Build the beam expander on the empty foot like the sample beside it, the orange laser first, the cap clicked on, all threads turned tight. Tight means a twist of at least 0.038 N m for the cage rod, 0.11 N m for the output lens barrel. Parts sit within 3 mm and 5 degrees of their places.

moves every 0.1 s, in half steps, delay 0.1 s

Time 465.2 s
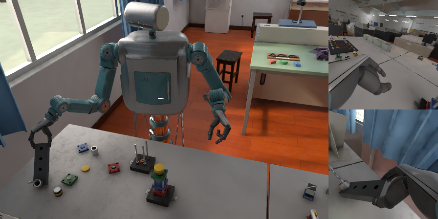C533 R341706491503592461400500492054t515513624i521582626m504582625e398696568 L546687471446562443428500569012t515472624i515434625m506456574e576693576

R500500500
Re490500506
hold
hold
hold
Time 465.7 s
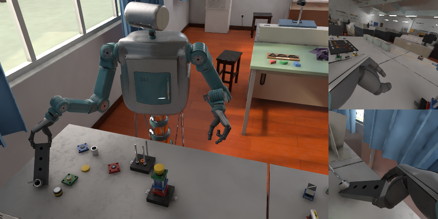C533 R341706491503592461400500492054t515513624i521582626m504582625e396696569 L546687471446562443428500569012t515472624i515434625m506456574e576693576

R500502502498500500500
R499504506496500499500
R500510510494500499500
R499512512492500500500
R498518516488502499500e508510537
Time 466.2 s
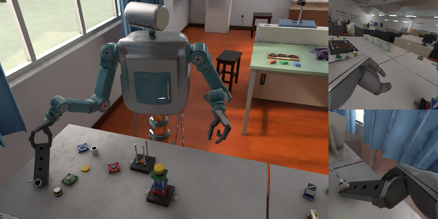C533 R340708493504591458400500492054t515513624i521582626m504582625e398697572 L546687471446562443428500569012t515472624i515434625m506456574e576693576

R498520518486502499500e502510546
R498524518484500498500e501510551
R499526512480500498500e506510548
R500528508478500499500e506506548
R501532504480500500500e502504548
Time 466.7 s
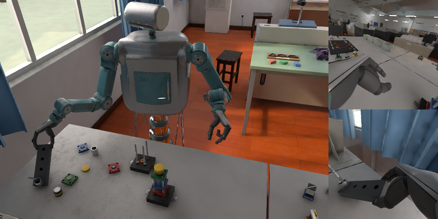C533 R340714496504583445400500493054t515513624i521582626m504582625e399700585 L546687471446562443428500569012t515472624i515434625m506456574e576693576

R500532502480500500500e506504538
R500532502478500497500e514504530
R500532500478500497500e510502531
R500534498480500500500e501500531
R501534496480500500500e503500523
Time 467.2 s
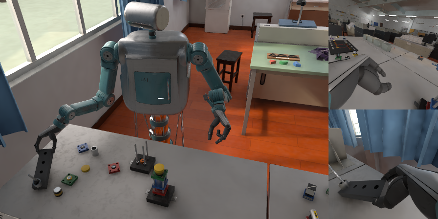C533 R340722496505571430400500492054t515513624i521582626m504582625e400700594 L546687471446562443428500569012t515472624i515434625m506456574e576693576

R501532496480500498500
R501528494482500498500
R501528494484500498500
R499526494486500499500
R499524494486500499500
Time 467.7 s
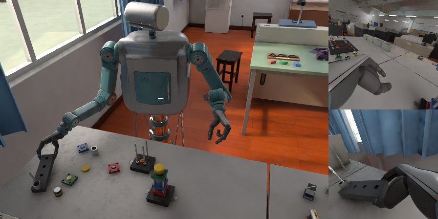C533 R340730494506558419400500492054t515513624i521582626m504582625e402701596 L546687471446562443428500569012t515472624i515434625m506456574e576693576

R501522494488500499500
R501520496490500500500
R501514496490500500500
R501510496492500500500
R501508496496500499500
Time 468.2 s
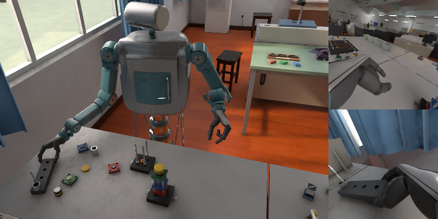C533 R340735493507549413400500492054t515513624i521582626m504582625e403701595 L546687471446562443428500569012t515472624i515434625m506456574e576693576

R500506498498500500500
hold
hold
hold
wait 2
R500500500
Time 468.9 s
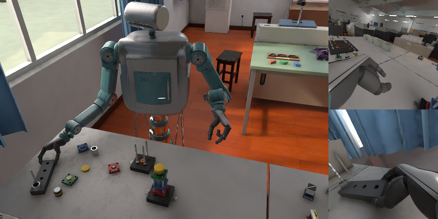C533 R340736492507548412400500492054t515513624i521582626m504582625e403701594 L546687471446562443428500569012t515472624i515434625m506456574e576693576

R500502498t504530494i499480497m501489498
Rt501510499i500493500m500496500
Rt500499500i500501500m500501500
Rt500499500
Rt500499500i500502500m500502500
Rt500499500i500502500m500502500
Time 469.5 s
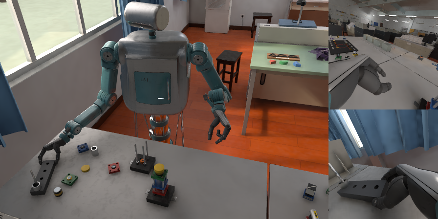C533 R340736492507548412400500492058t514510624i521583626m504584626e403701594 L546687471446562443428500569012t515472624i515434625m506456574e576693576

Rt500495500i500506500m500506500
Rt501488500i500511500m500510500
Rt501489500m500510500
Rt501494500i500505500m500505500
R500500502i500499500m500500499
R500490502t500501500
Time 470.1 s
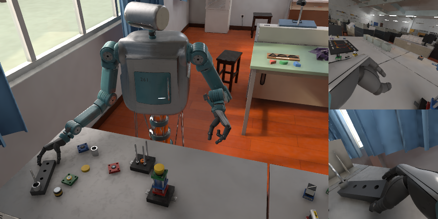C533 R340736492507548412400500492080t515500624i521595626m504595626e403701594 L546687471446562443428500569012t515472624i515434625m506456574e576693576

R500478500
R500468498
R501462496500498500500
R500456490504494501500
R500452484506492501500
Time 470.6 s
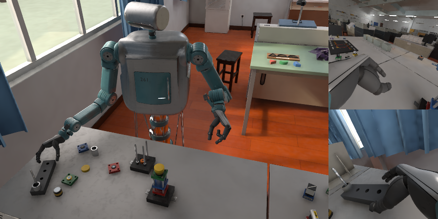C533 R341729492508548413400500491078t515500624i521593626m504593625e401700596 L546687471446562443428500569012t515472624i515434625m506456574e576693576

R499450477508490500500
R500454473510488500500
R499464479508490502500
R501478488504494501500
R501488494
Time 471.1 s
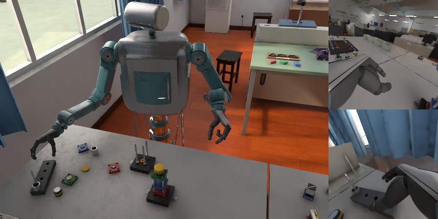C533 R341718486514554417402500483078t515500624i521593626m504593625e393698594 L546687471446562443428500569012t515472624i515434625m506456574e576693576

hold
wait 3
Ri500501500m500499500
Rt500497500i499504500m500488499
Rt500493500i497509499m500462482
Rt500489499i495511498m501455462
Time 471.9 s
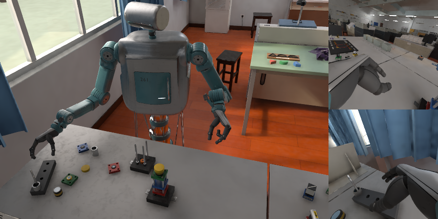C533 R341717486515554417402500482077t515499624i520595626m504586624e393698594 L546687471446562443428500569012t515472624i515434625m506456574e576693576

Rt500490499i496509498m502465456
hold
Rm501496487
Rm501498493
Rm500500495
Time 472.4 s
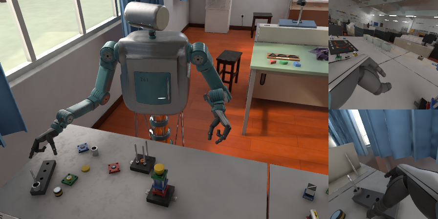C533 R341717486515554417402500482072t515488623i516606624m506544579e393698594 L546687471446562443428500569012t515472624i515434625m506456574e576693576

R499500494t500511502i499495502
R499502485502498500500t500516502i499489502
R500504473t500516501i500489501e486494480
R499506461500496500500t500511500i500488500e484494470
R499508451500496500500t500510500i500489500e487494458
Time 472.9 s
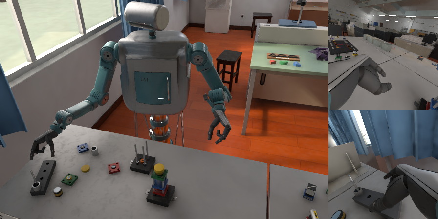C533 R341718482516555418402500481051t515503625i515595625m506544574e391697590 L546687471446562443428500569012t515472624i515434625m506456574e576693576

R500508447502496500500t500507500i500487500
R500506447502496500500t500507500i500494500
R500508447500494500500i500495500
R499508449500494500500t500503500i500497500
R499508449502496500500t501512499i501487499m500500498
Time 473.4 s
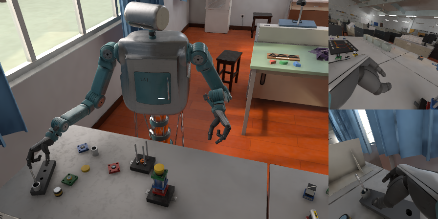C533 R341720468520555419403500476035t515513625i515582625m506544574e387694577 L546687471446562443428500569012t515472624i515434625m506456574e576693576

R500506455t500500499i500498500m500499500
R501506467500498500500t500498500i500501500
R502504482500498500500m500500501
R499500494
Ri500501500
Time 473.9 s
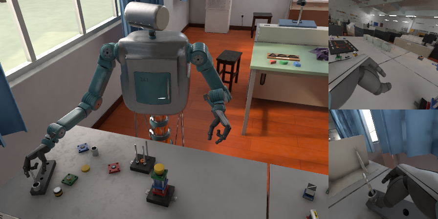C533 R341721459521556420403500474033t515514624i515579625m506543574e386692569 L546687471446562443428500569012t515472624i515434625m506456574e576693576

R500500500
hold
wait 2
R501506494
R505512487
R509518479
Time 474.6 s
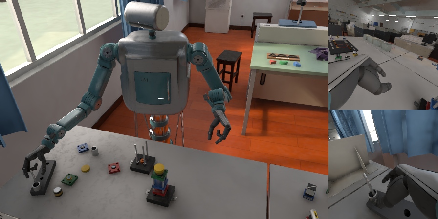C533 R341722458521556420403500474034t515513625i515580625m506544574e387691568 L546687471446562443428500569012t515472624i515434625m506456574e576693576

R510522475
R507522477
R504516480
R503514484
R505512485
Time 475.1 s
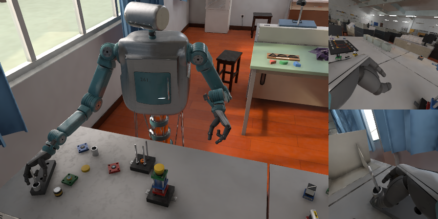C533 R343727452521556420403500474034t515513625i515580625m506544574e389690561 L546687471446562443428500569012t515472624i515434625m506456574e576693576

R505512487
R503510488
hold
hold
R500500500
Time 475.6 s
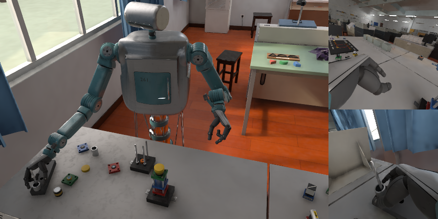C533 R344729450521556420403500474034t515513625i515580625m506544574e389688558 L546687471446562443428500569012t515472624i515434625m506456574e576693576

Rt500506500i500495500
hold
Ri500495500
Rt500504500i500495500
Rt500504500i500495500
Rt500504500i500495500
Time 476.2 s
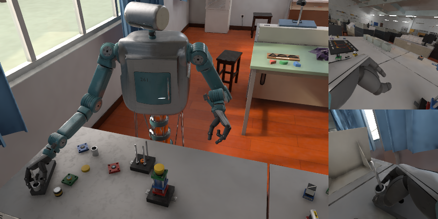C533 R344729450521556420403500474023t515520625i515573625m506544574e389688558 L546687471446562443428500569012t515472624i515434625m506456574e576693576

Rt500504500i500495500
Rt500505500i500495500
Rt500505500i500495500
Rt500502499i500498499
Rt500508498i501492498m500500498
Rt501514496i502486496m500500497
R500498500t501516496i502485496m500500497
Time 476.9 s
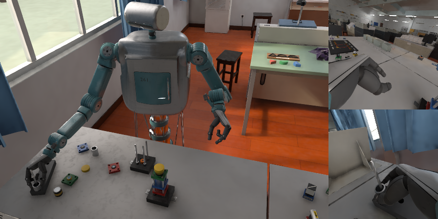C533 R344729450521556420403500474017t515524624i516568625m506544573e389688558 L546687471446562443428500569012t515472624i515434625m506456574e576693576

R500492500i501485496m500500497
R500486502m500500497
R501482506m500500497
R500482508i502485496m500500497
R500484508
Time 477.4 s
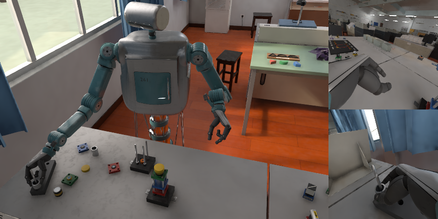C533 R344726451521556420403500474016t515525624i515568625m506544568e390689560 L546687471446562443428500569012t515472624i515434625m506456574e576693576

R499488506m500500497
hold
Rm500500497
hold
hold
Rm500501498
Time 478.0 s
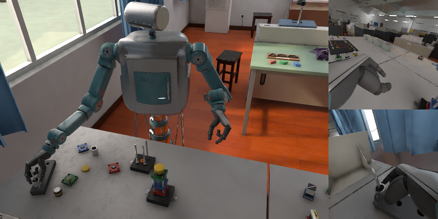C533 R344724452521556420403500474016t515525624i515568625m506544564e389690561 L546687471446562443428500569012t515472624i515434625m506456574e576693576

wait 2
R500488500
R502474502
R502460502
R502450502
R500442502
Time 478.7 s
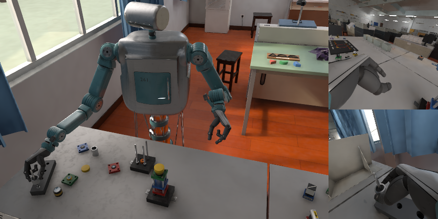C533 R344718452521556420403500474017t515525624i515568625m506545562e389690562 L546687471446562443428500569012t515472624i515434625m506456574e576693576

R500440502e486496507
R500440502
R502442500
R504442501
R510444502500498500500
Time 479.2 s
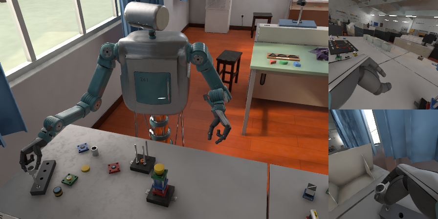C533 R344703453521556420403500474017t515525624i515568625m506545562e387689563 L546687471446562443428500569012t515472624i515434625m506456574e576693576

R523458507500496500500
R541476509500494500500
R557492511500492500500
R565502510498490500500
R574516510498488500500
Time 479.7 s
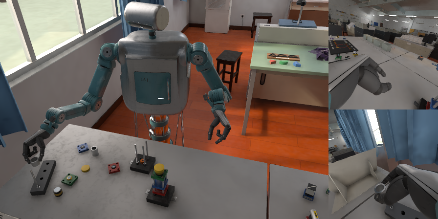C533 R354695455525556421405500470017t515525624i515568625m506545562e390692566 L546687471446562443428500569012t515472624i515434625m506456574e576693576

R580524510500486500500
R582530510500486500500
R582530510500486500500e524516528
R582532510500486500500
R582532510500484500500
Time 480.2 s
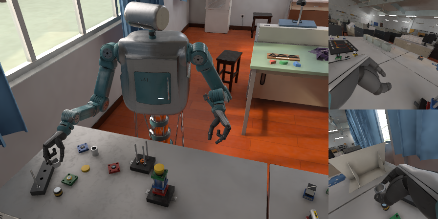C533 R375702458534556424409500459017t515525624i515568625m506545562e398697573 L546687471446562443428500569012t515472624i515434625m506456574e576693576

R582532508500484500500
R582532508500486500500t500515496e509508525
R578538509500488500500e505506524
R570546509500488500500e503506521
R558550507500490498500e500504516
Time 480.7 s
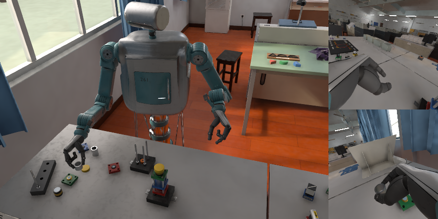C533 R395710460542556429414499449016t515525624i515568625m506545562e401699578 L546687471446562443428500569012t515472624i515434625m506456574e576693576

R542550505500492500500
R528548504500494500500
R520550502e503500505
R512552501500498500500e494498501
R506552501500498500500e498500500
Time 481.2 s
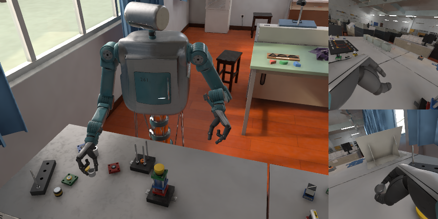C533 R406724462547556432418500443016t514525624i515568625m506545562e403700581 L546687471446562443428500569012t515472624i515434625m506456574e576693576

R504542501e504502499
R502530500
R500514500
R498504500
R498502500
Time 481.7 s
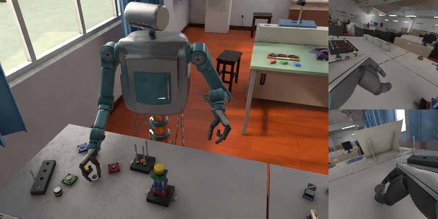C533 R407732462548556432418500443016t514525624i515568625m506545562e404701581 L546687471446562443428500569012t515472624i515434625m506456574e576693576

hold
hold
hold
R500504500
R502510500
R502512500
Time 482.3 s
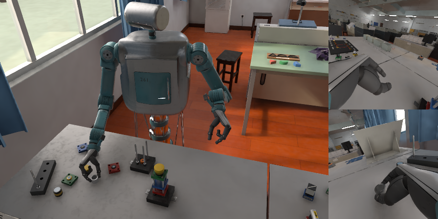C533 R407733462548556432418500443016t514525624i515568625m506545562e404701581 L546687471446562443428500569012t515472624i515434625m506456574e576693576

R500512500
R500510500
R500508500
hold
hold
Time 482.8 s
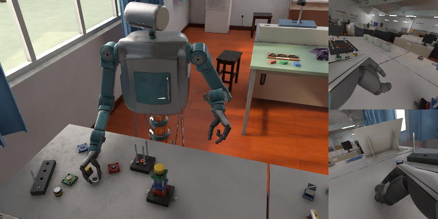C533 R407736462547556432418500443016t514525624i515568625m506545562e405701580 L546687471446562443428500569012t515472624i515434625m506456574e576693576

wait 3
Rt501507498i502492498
Rt501500500i500499500
Rt500499500i500501500
Rt500499500i500502500
Rt500498500i500502500
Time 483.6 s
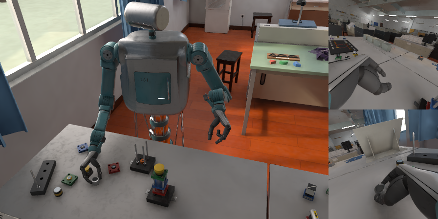C533 R407736462547556432418500443019t515523624i515570625m506545562e405701580 L546687471446562443428500569012t515472624i515434625m506456574e576693576

Rt500498500i500503500
Rt500492500i500509500m500499504
Rm500499506
Rm500501507
Rm500500506
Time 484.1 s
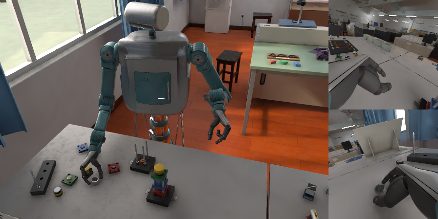C533 R407736462547556432418500443031t514516624i515579625m506544568e405701580 L546687471446562443428500569012t515472624i515434625m506456574e576693576

Rt501499500m500500506
hold
hold
Rm500500501
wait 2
R497494503
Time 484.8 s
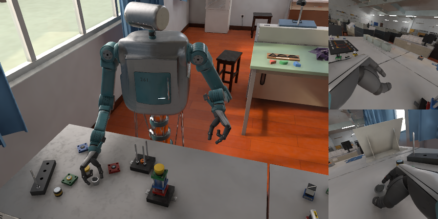C533 R407736462547556432418500443032t515515624i515579625m506544574e405701580 L546687471446562443428500569012t515472624i515434625m506456574e576693576

R494486509
R490476516
R485468521
R482460525
R480458526
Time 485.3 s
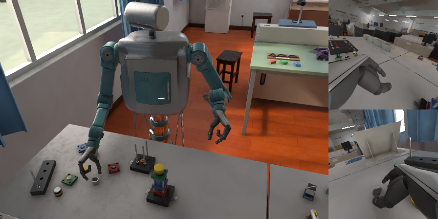C533 R404729466547556432418500443032t515515624i515579625m506544574e400700586 L546687471446562443428500569012t515472624i515434625m506456574e576693576

R485462523
R490472518
R493484511
R495494505
hold
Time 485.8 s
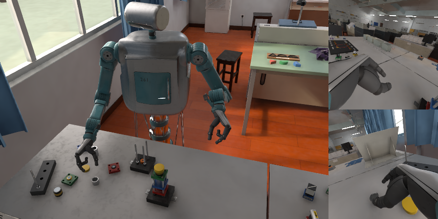C533 R401723470547556432418500443032t515515624i515579625m506544574e396699590 L546687471446562443428500569012t515472624i515434625m506456574e576693576

hold
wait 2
R493498503502502500500t500506500i500495500
R484498509503502503500t500511500i500489500
R467498517505502503500t500512500i500488500
R449500526509504506500t500504500i500496500e459484518
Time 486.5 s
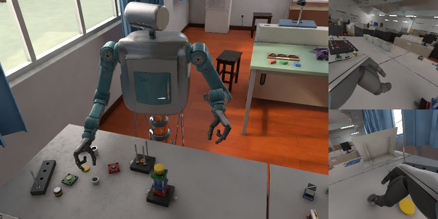C533 R397722472546558433417500444019t515523624i515571625m506544574e394699591 L546687471446562443428500569012t515472624i515434625m506456574e576693576

R432498530512504509500t500499500i500499500
R417498533514506511500t500502500i500498500
R408496527516506512500t500504499i500493499
R406498518518506512500t500501500i500498500
R402496501518508512500t500501500i500498500
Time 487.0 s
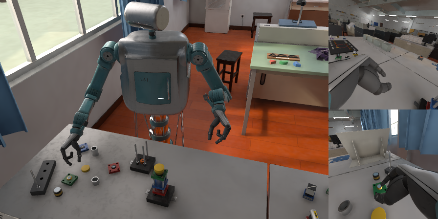C533 R375722479536571439415499448013t515526624i515565625m506544574e380691595 L546687471446562443428500569012t515472624i515434625m506456574e576693576

R403498484518508512500t500506499i501494499m500500499e449466464
R407500465518508512500t500500501i500499500m500500501
R412506454520508513500t501506499i501494499m500500499
R420508443518508512500t500498501i499504501m500500501
R428508437516506512500
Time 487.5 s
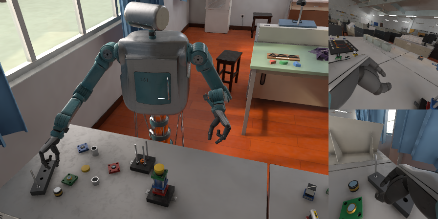C533 R353723472525582449412498453009t516529624i516562625m506544573e371685583 L546687471446562443428500569012t515472624i515434625m506456574e576693576

R443510442512504509500
R456508451511504507500
R473506465507504504500
R484502478503502503500
R494502490
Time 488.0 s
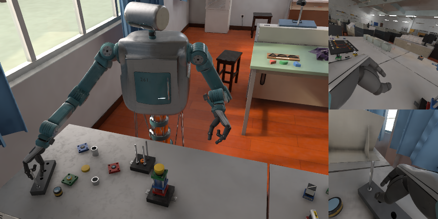C533 R340726459518588456410497456013t515527625i515566626m506544574e372679562 L546687471446562443428500569012t515472624i515434625m506456574e576693576

R498502498
hold
R500500498
hold
hold
hold
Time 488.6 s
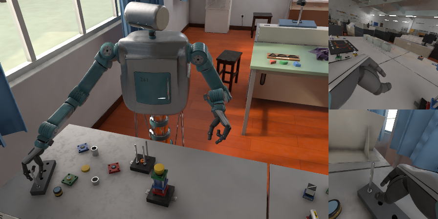C533 R340726459518588456410497456013t515527625i515566626m506544574e372679561 L546687471446562443428500569012t515472624i515434625m506456574e576693576

R504504493t500503499i500497499
R507506485t500507498i501493498m500500498
R511508480t500502500i500498500m500499500
R511506478t500503500i500498500
R511504480t500505499i500496499m500500498
R508502481t501510497i502490497m500500497
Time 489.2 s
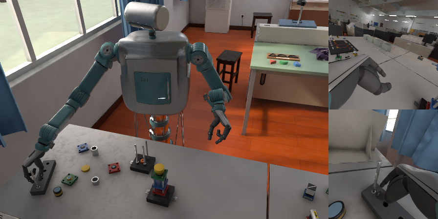C533 R342727454518588456410497456006t515531624i515562625m506543574e375678556 L546687471446562443428500569012t515472624i515434625m506456574e576693576

R508500483t500498500i500501500m500500501
R507500487t500499500i500500501m500500501
R504500493t500502500i500498500m500500498
Rt501506499i501494498
Rt499497502i499503501m500500502
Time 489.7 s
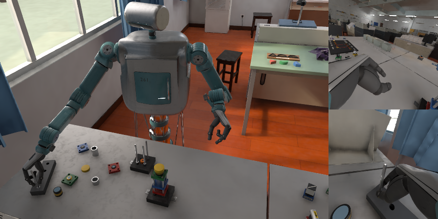C533 R343728451518588456410497456000t516536623i516557624m506543572e377677553 L546687471446562443428500569012t515472624i515434625m506456574e576693576

Rt499496501i499504501
Rt500501500i500500501m500500502
Rt501507498i501493498m500500497
R500494500t501508498i501492498
R500490500t499499501i499502501m500500501
